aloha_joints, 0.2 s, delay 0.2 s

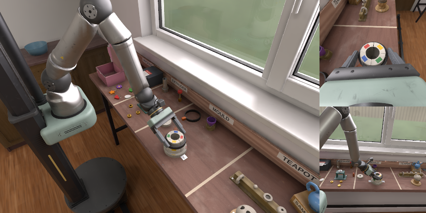R joints 43 37 1 129 -135 44 -12, 350 -434 68, 14 -79 -59, -98 -18 0, 88. Torso joints 493. Base. Camera 19 -872 689, 40 66 -63, 83 -56 -5
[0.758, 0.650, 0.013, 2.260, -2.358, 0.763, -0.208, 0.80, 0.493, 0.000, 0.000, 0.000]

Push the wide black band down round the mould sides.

[0.742, 0.679, 0.010, 2.240, -2.310, 0.778, -0.209, 0.71, 0.493, 0.000, 0.000, 0.000]
